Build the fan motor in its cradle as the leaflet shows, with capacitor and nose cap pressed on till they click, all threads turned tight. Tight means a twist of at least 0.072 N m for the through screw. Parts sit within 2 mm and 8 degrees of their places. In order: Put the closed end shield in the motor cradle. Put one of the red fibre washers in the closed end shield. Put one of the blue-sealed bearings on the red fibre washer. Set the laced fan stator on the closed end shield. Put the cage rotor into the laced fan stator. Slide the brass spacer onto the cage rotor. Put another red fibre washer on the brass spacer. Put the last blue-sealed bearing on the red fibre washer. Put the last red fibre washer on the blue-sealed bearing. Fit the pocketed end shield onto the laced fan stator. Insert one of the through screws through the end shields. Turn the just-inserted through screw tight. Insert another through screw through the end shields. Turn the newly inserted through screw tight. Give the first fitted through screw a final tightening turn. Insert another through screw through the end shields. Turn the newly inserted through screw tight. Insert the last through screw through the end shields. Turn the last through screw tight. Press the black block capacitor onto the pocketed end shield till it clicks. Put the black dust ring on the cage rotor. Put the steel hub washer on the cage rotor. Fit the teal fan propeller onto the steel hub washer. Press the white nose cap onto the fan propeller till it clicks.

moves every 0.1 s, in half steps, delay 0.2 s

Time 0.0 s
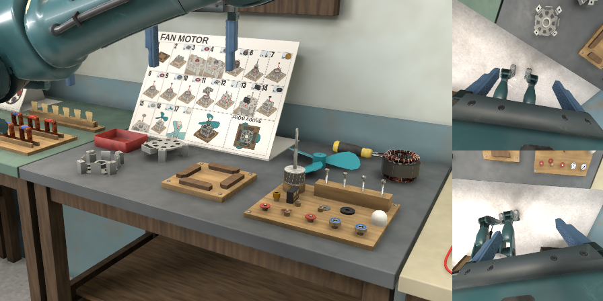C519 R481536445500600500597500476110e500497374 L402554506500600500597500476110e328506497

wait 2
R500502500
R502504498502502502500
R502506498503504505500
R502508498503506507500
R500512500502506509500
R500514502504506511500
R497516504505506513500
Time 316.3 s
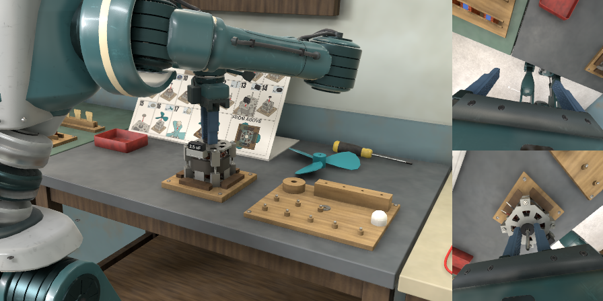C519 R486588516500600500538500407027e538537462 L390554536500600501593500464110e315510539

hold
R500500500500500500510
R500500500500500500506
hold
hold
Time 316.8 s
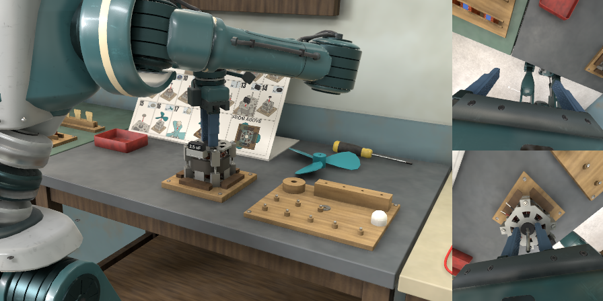C519 R486588516500600500538500407035e538537462 L390554536500600501593500464110e315510539

R500492500
R500480500
R500458500
R502432500
R512418492500498500503
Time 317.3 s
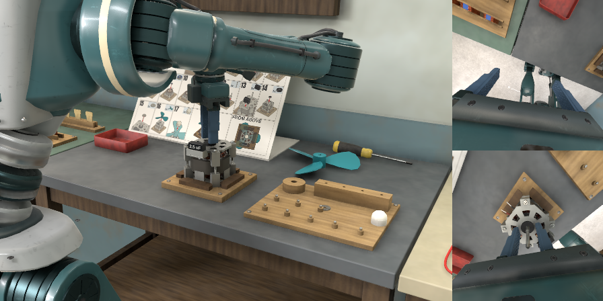C519 R486585516500600500538500407033e538536462 L390554536500600501593500464110e315510539

R530418482500494500500
R554442464498490500500
R578478447498484500500
R592512439500482500500
R597534436500482500500
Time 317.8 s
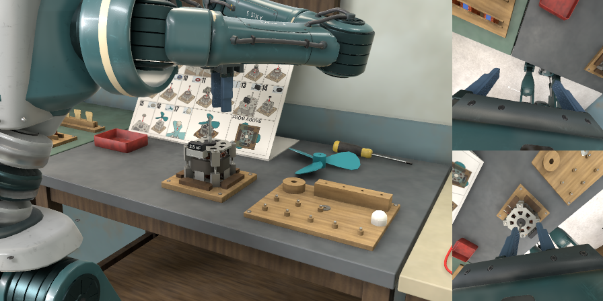C519 R494568511500600500543500410036e541528457 L390554536500600501593500464110e315510539

R594548438498482500500
R592556439498480500500
R590560441498482500500
R587564442500482500500
R583568443500482500500
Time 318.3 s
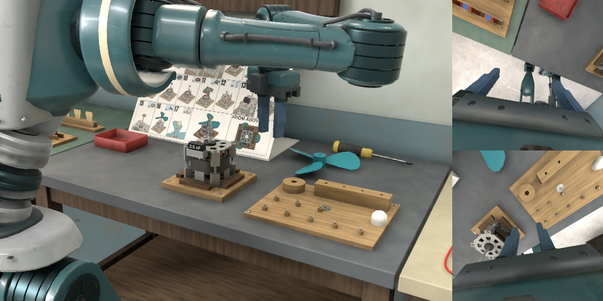C519 R519579495500600500558500418036e543526426 L390554536500600500593500464110e315510539

R581570445500484498500
R571564453500486498500
R554552464500490500500
R535542477500492500500
R517532489
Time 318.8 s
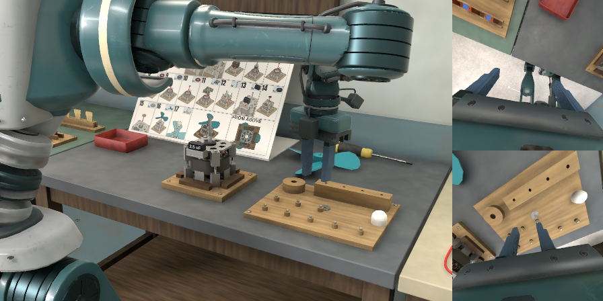C519 R540596482500600500569500427036e540522410 L390554536500600501593500464110e315510539

R502520498
R498510500
hold
R500500500
hold
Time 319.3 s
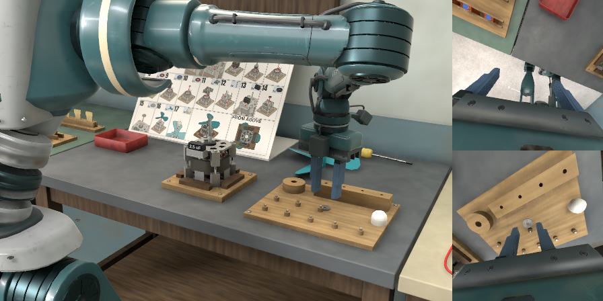C519 R544602480500600500571500429036e539522409 L390554536500600501593500464110e315510539

hold
R500508502
R500518500
R500528500
R500530498
R500526500
R500520500
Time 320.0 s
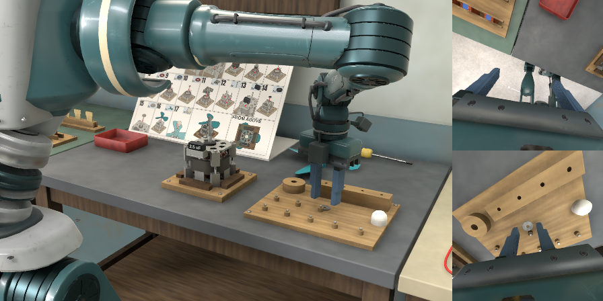C519 R544606480500600500570500429036e540523410 L390554536500600501593500464110e315510539

hold
hold
R500502498498500500483
hold
hold
hold
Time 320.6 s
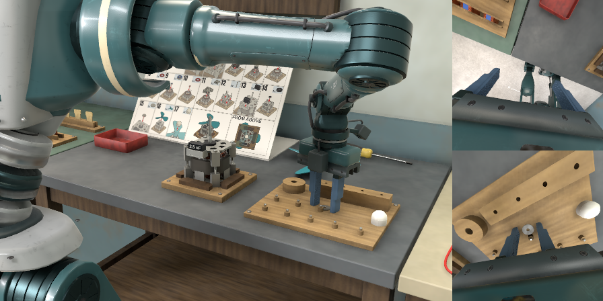C519 R544609480500600500570500429036e540524411 L390554536500600501593500464110e315510539

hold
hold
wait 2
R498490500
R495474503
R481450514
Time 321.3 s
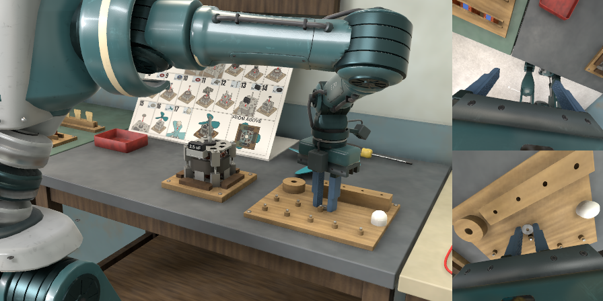C519 R544609480500600500570500429023e540524411 L390554536500600501593500464110e315510539

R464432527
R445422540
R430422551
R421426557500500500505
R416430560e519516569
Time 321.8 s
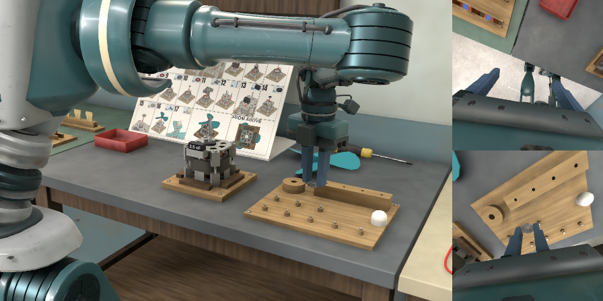C519 R536595485500600500570500429023e540523412 L390554536500600501593500464110e315510539

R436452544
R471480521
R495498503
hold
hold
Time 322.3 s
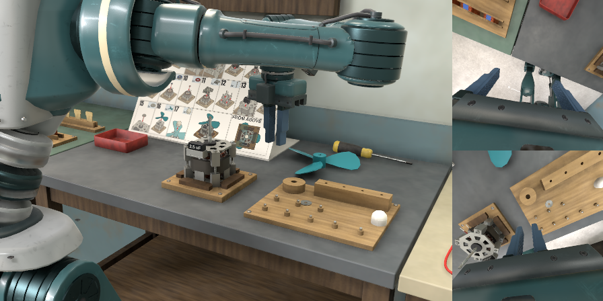C519 R519581496501600499571499429018e543526425 L390554537500600501593500464110e315510539

R507504495500502500500
R517510487500504500508
R531522476500508500500
R546534466500510500513
R553552460500514500500
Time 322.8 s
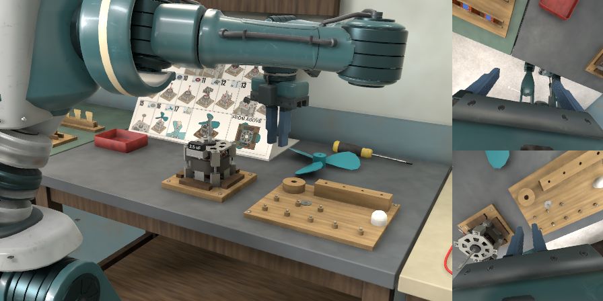C519 R521582495500600500570499428022e543526423 L390554536500600501593500464110e315510539

R553562460502514500500
R541562470500510500500
R524554482
R510542492500502500500
R503526496
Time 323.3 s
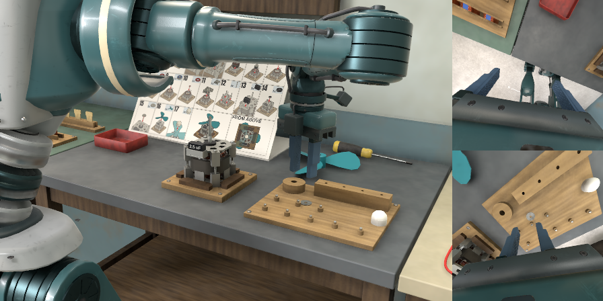C519 R534595486500600500561500421035e541524413 L390554536500600501593500464110e315510539

R498512500
hold
hold
R500500500
hold
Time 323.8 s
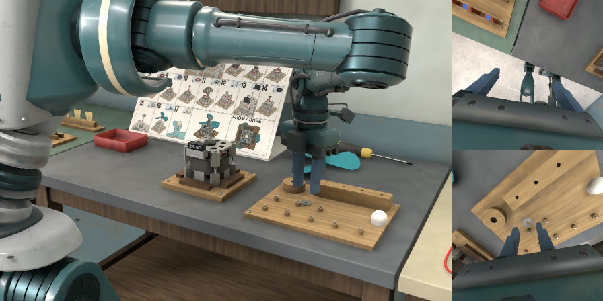C519 R535602485500600500561500420035e541524414 L390554536500600501593500464110e315510539

hold
R502510500
R502518500
R502526502
R502530502
R500528500
R500520500
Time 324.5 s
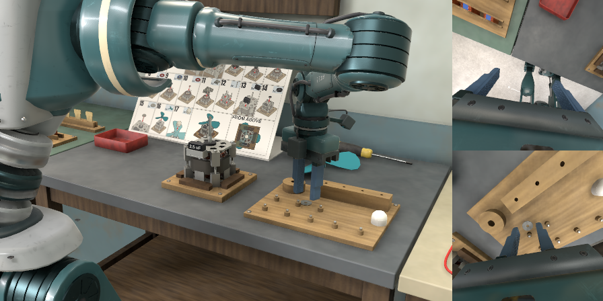C519 R535606485500600500561500420035e541525415 L390554536500600501593500464110e315510539

hold
hold
R500502500500500500484
hold
hold
hold
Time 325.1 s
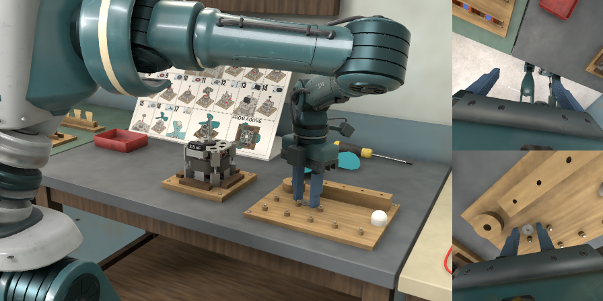C519 R535609485500600500561500420035e541526416 L390554536500600501593500464110e315510539

hold
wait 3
R500488500
R495470503
R481444514
R462424527
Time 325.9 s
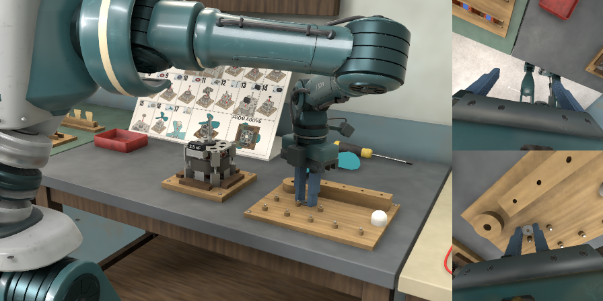C519 R535609485500600500561500420023e541526416 L390554536500600501593500464110e315510539

R443414541
R430414551
R421418557
R414422560e513510588
R412428562500500500500
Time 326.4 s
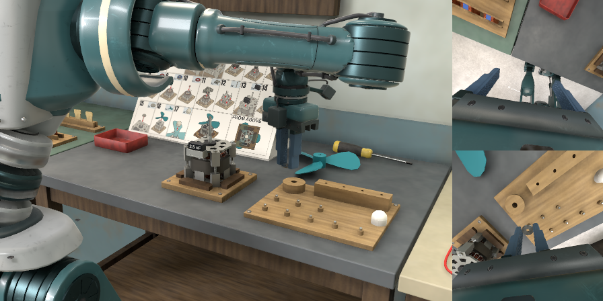C519 R524589493500600500561500420023e543527421 L390554536500600501593500464110e315510539

R410432563
R409440565
R412446562
R424462552
R443480539
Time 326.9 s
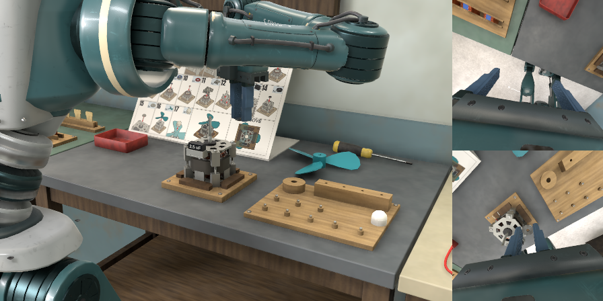C519 R500571509500600500561499421023e543529449 L390554536500600501593500464110e315510539

R469502522
R488518508
hold
R500506500
hold
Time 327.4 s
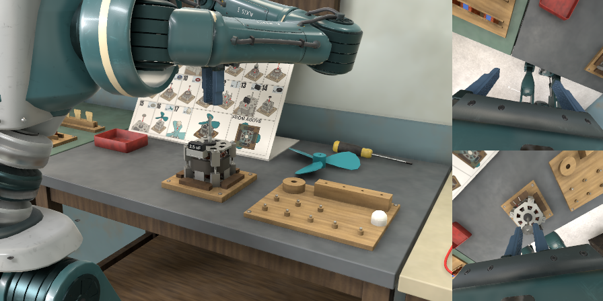C519 R487567517500600499561499421023e538529465 L390554536500600501593500464110e315510539

hold
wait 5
R495508497
R489516492
R491520492
R496518497
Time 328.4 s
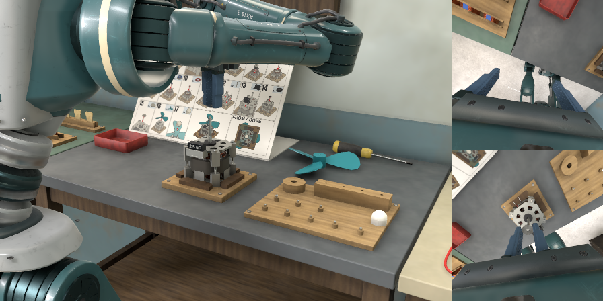C519 R487568517500600500561500421023e538530464 L390554536500600501593500464110e315510539

R500512500
R500506500
hold
hold
hold
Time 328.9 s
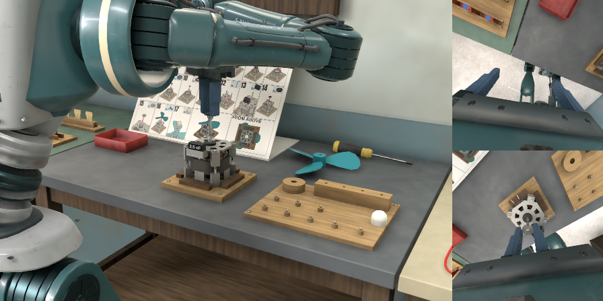C519 R486572516500600500561500421023e538531464 L390554536500600501593500464110e315510539

R500502500
R502504502
R502508502
R502508502
R500508500
R500510500
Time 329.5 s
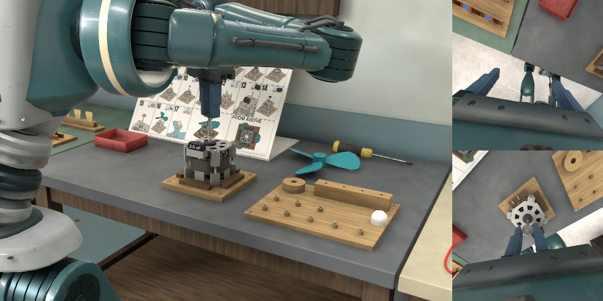C519 R486573516500600499561500421023e538532464 L390554536500600501593500464110e315510539

R500512500
R500510500
R500510500
R500510500
R500512500
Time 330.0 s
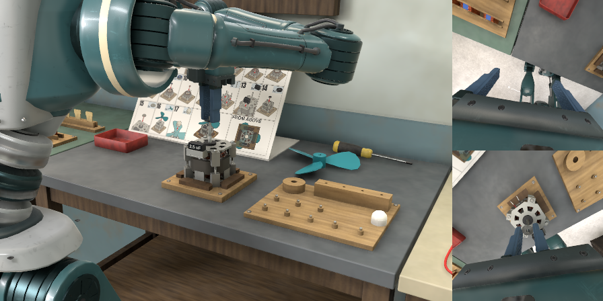C519 R486576516500600500561500421023e538533464 L390554536500600501593500464110e315510539

R500512500
R500512500
R500510498
R500510498
R500510500
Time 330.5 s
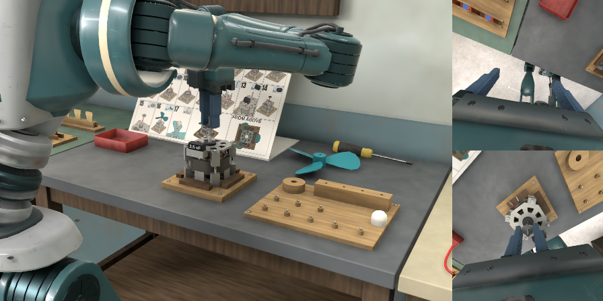C519 R486579516500600500561500421023e538534463 L390554536500600501593500464110e315510539

R500510502
R500510502
R500512500
R500512500
R500510500
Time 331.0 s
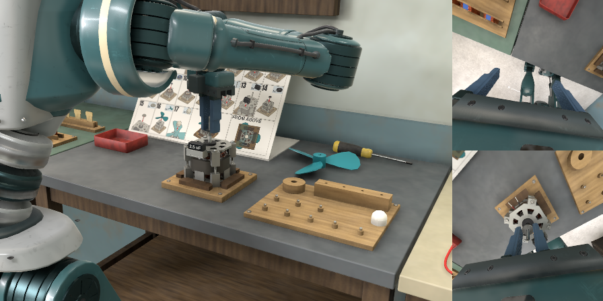C519 R486581516500600500561500421023e538535463 L390554536500600501593500464110e315510539

R500510500
hold
hold
hold
R500500500500500500510
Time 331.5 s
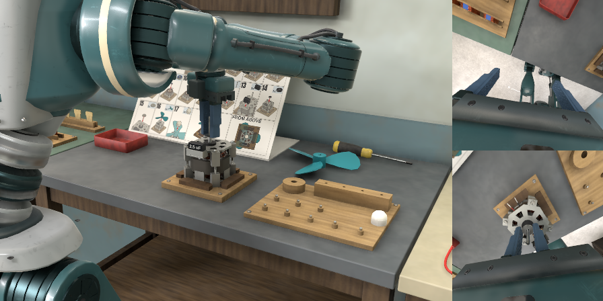C519 R486584516500600500561500421023e538536463 L390554536500600501593500464110e315510539

R500500500500500500507
hold
hold
R500494500
R500482500
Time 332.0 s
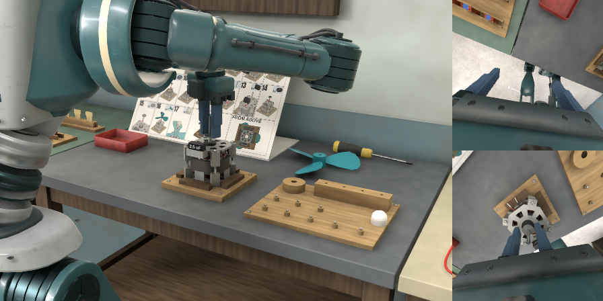C519 R486584516500600500561500421030e538536463 L390554536500600501593500464110e315510539

R502460500
R505436503500502500500e503464507
R524424511500506500508e506460499
R551430521500514500500
R578452530500520500512
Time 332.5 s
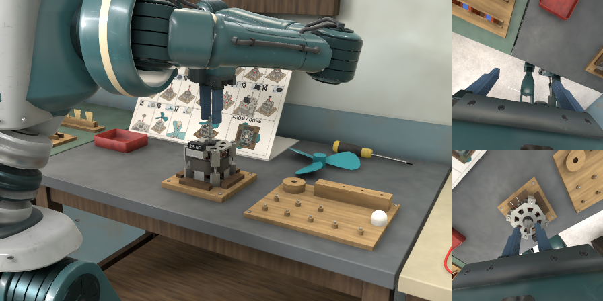C519 R487574517500600500560500420030e538532463 L390554536500600501593500464110e315510539

R596480540500526500500
R605508544500530500500
R607524546500530498500
R607536544500528498500
R603544544500528498500
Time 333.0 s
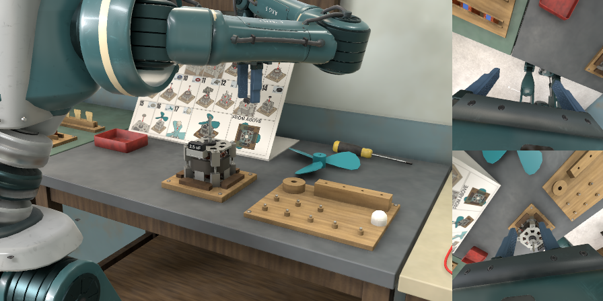C519 R510567527499600500541500409046e540528460 L390554536500600501593500464110e315510539

R601550543500528498500
R599554543500526498500
R598558540500526498500
R594560540502524498500
R581556535502522498500
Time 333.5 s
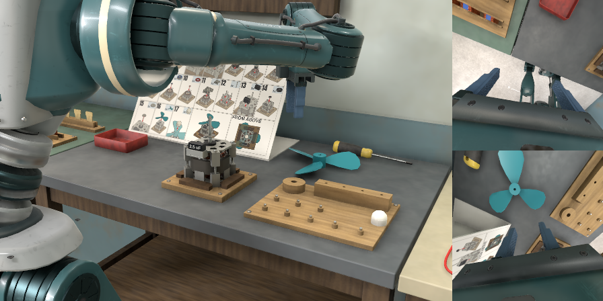C519 R537579539499600499517499401046e538531463 L390554536500600501593500464110e315510539

R562548527500516498500
R537538518500510498500
R516532509
R504522503
R500510500
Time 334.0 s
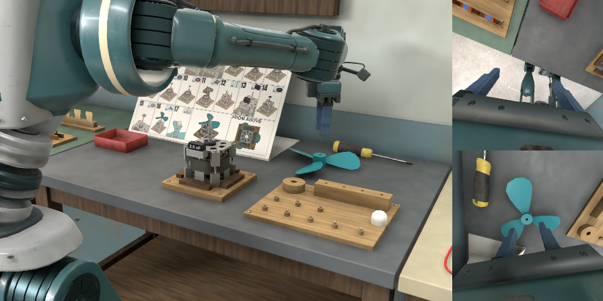C519 R553591546499600500502500400046e533534473 L390554537500600501593500464110e315510539

hold
hold
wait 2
R500510502
R498520502
R496538501
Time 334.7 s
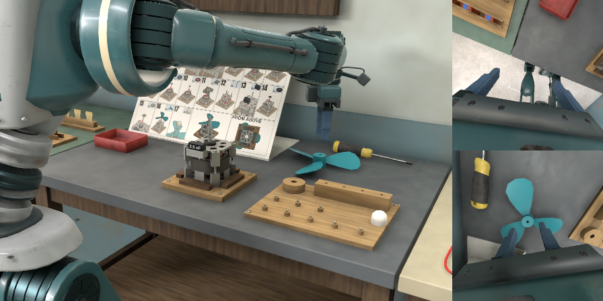C519 R553593546500600500502500400046e533535474 L390554536500600501593500464110e315510539

R496548501500502500500
R496546501
R498536502
R500526500
R500518500
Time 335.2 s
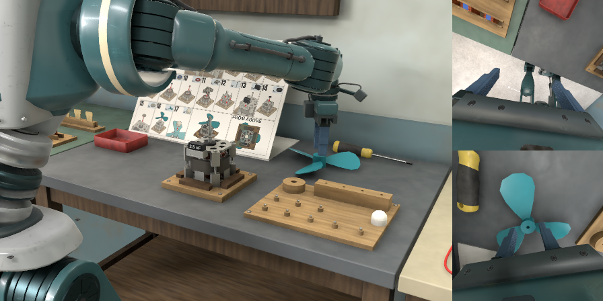C519 R552603546500600500501500400046e531539475 L390554536500600501593500464110e315510539

R500510500
hold
hold
R500500500500500500460
R500500500500500500460
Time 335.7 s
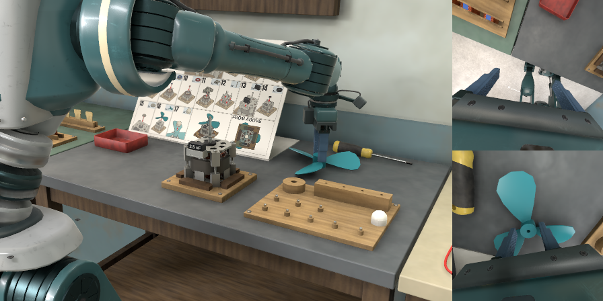C519 R552606546500600500501500400046e530541475 L390554536500600501593500464110e315510539

R500500500500500500460
R500500500500500500464
hold
hold
hold
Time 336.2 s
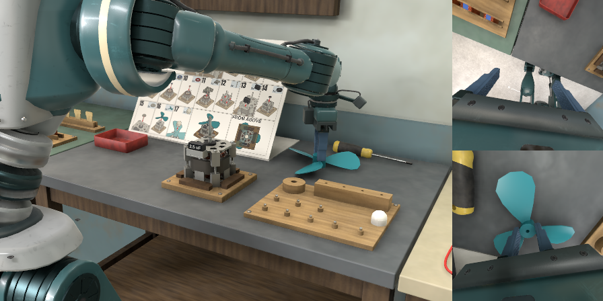C519 R552606546500600500501500400031e530541475 L390554536500600501593500464110e315510539

hold
R500486500
R498470498
R494442489500502500500
R489422473500504500500
R477410450500510500500
R466412428500514500500
R452420415500518500500
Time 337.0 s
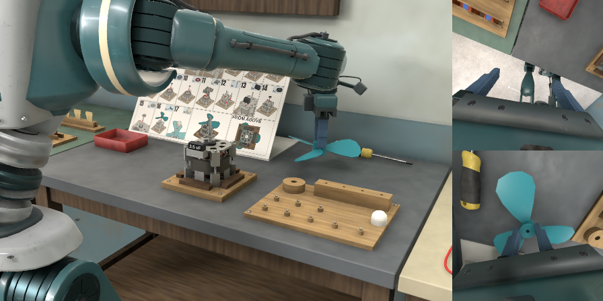C519 R551595544500600500500500400031e534536470 L390554537500600500593500464110e315510539

R440426412500520502500
R429434418498522502500
R419438426498524502500
R407442438498526502500
R396444450500526502500
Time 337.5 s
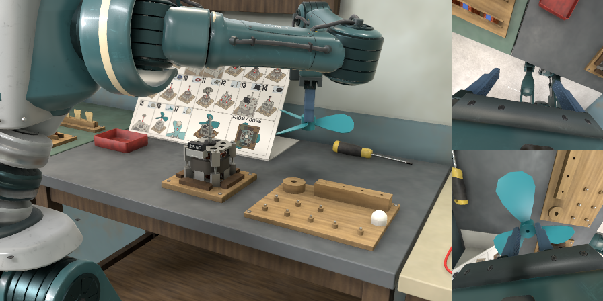C519 R538575523501600501484501401031e543529448 L390554536500600500593500464110e315510539

R388452469500526502500
R380458486500526502500e496486540
R377468503500524502500e493490564
R381480514500522502500e486482581
R402496519498518502500e485482574
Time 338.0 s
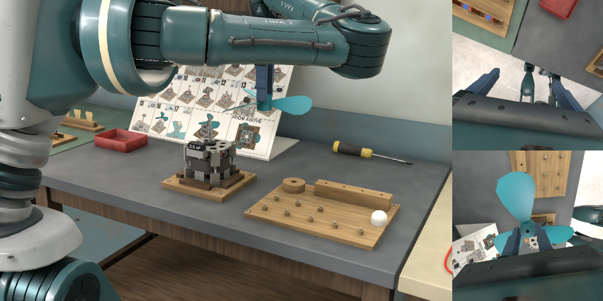C519 R511561511501600501461501408031e543526446 L390554536500600501593500464110e315509539

R429508520500512502500e484488558
R461520512
R485524505
hold
R500506500
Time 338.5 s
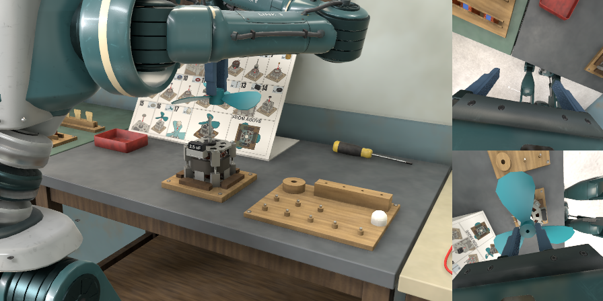C519 R489561514500600500449500414031e540523462 L390554537500600501593500464110e315510539

hold
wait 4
R498502502500502500500
R495504503
R493508505
R493508505
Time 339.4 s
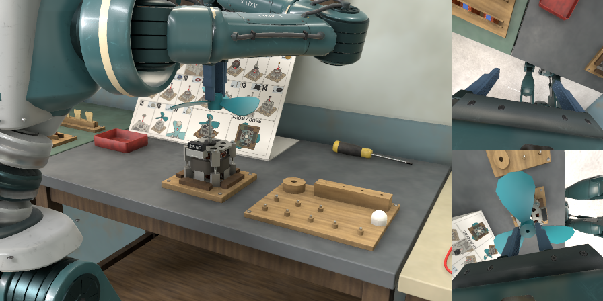C519 R489563514500600500449500414031e540524462 L390554536500600501593500464110e315510539

R493508505
R493506505
R493506505500502500500
R493506505
R495508503
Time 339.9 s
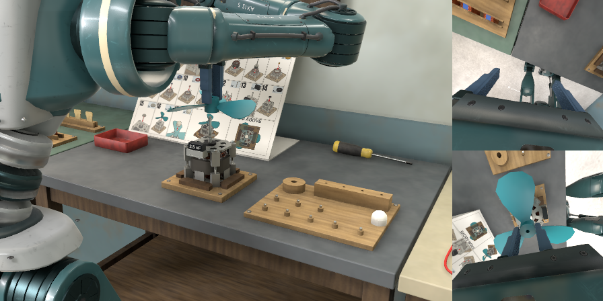C519 R487565515500600500449500414031e539525463 L390554536500600501593500464110e315510539

R498510502
R498510500
R500510500
R500510500
R500500500
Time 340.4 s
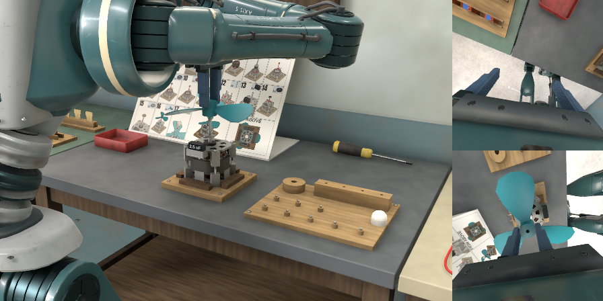C519 R486567516500600500448500415031e538526464 L390554536500600501593500464110e315510539

hold
hold
hold
hold
hold
hold
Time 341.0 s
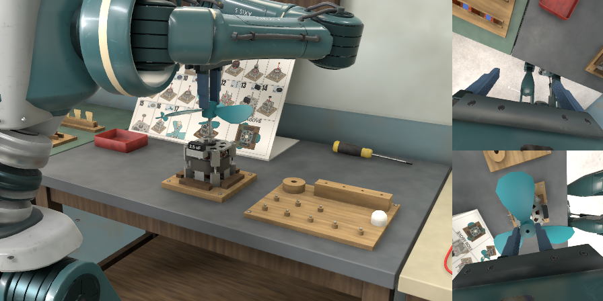C519 R486568516500600500448500415031e538526465 L390554536500600501593500464110e315510539

R500496498
R500492498
R500492500
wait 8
R500500500500498500500
hold
